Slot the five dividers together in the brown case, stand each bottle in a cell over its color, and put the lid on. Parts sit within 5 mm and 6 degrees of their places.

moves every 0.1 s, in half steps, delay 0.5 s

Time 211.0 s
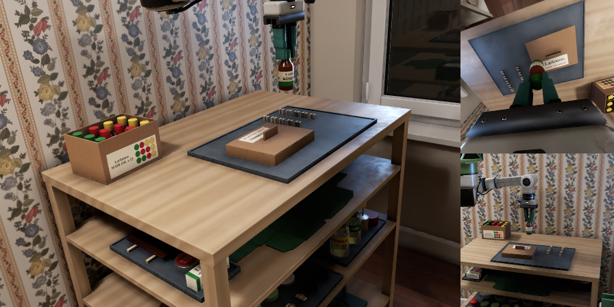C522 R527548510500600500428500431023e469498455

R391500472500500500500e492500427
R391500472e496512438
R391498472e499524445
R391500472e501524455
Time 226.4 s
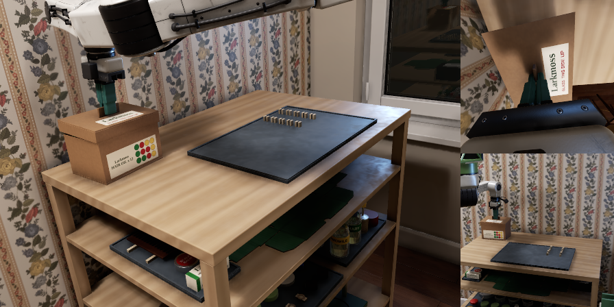C522 R420569494494600500579505439005e462512421

R504510501
R500508500
R500510500
R500510500
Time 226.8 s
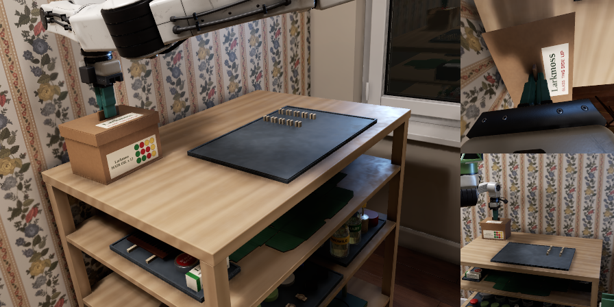C522 R420571494499600500579501439005e462513423

R502510500
R500508500
R500508500
R500506498
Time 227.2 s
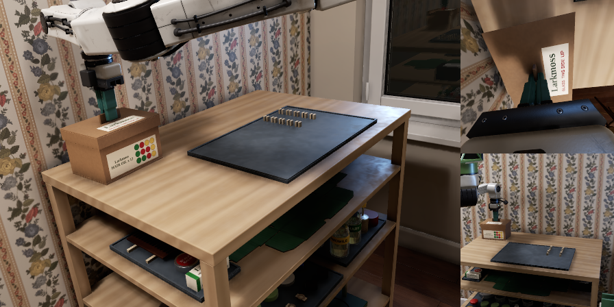C522 R420573494500600501579501439005e462514423

hold
hold
hold
R500500500
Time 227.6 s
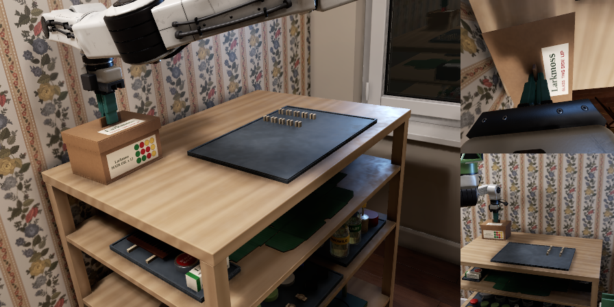C522 R420575494500600501579501439005e463516423

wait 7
R500500500500500500525
hold
R500502500
hold
R502500500
hold
hold
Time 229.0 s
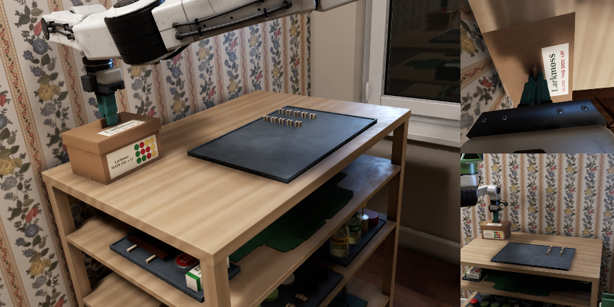C522 R420575494500600500579500439005e463516423

hold
R500468500
R505434497
R521404486
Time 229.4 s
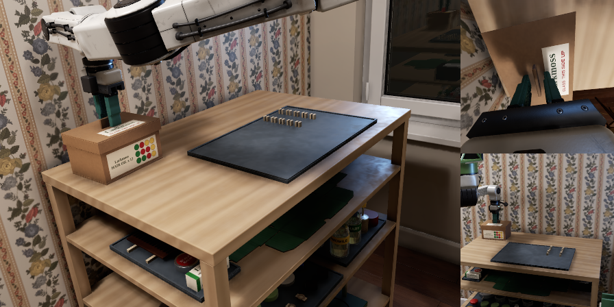C522 R420576494500600500579500439030e463516423

R542396474e490454457
R551412469
R549440471
R530472482
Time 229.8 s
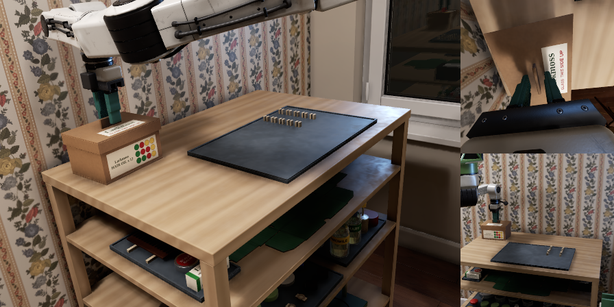C522 R420572494500600500579500439030e463515423

hold
hold
hold
hold
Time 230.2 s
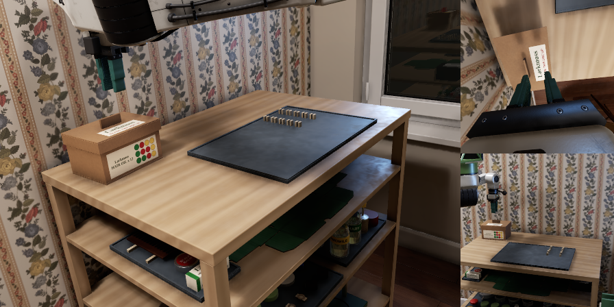C522 R429553489499600501579501439030e461507415

hold
hold
hold
hold
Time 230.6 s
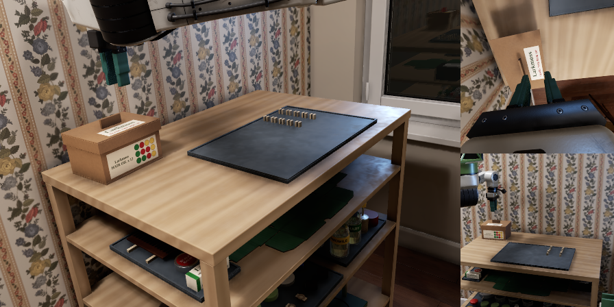C522 R431551488500600501579501439030e461506412

hold
hold
hold
hold
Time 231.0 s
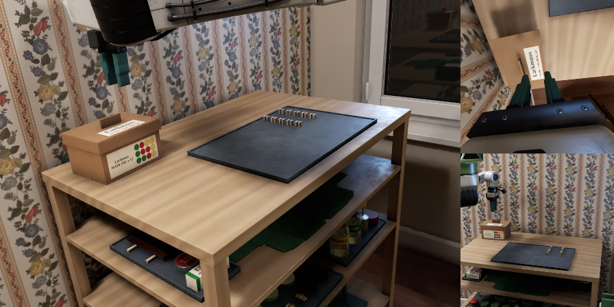C522 R431551488500600500579500439030e461506412

hold
hold
hold
hold
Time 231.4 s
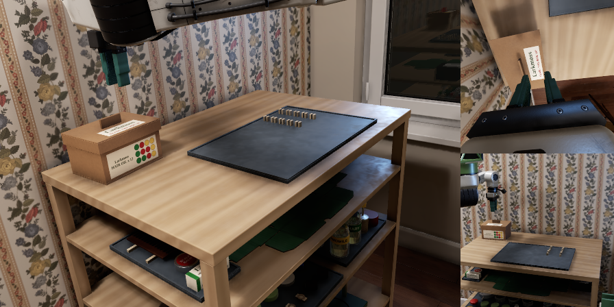C522 R431551488500600500579500439030e461506412

done
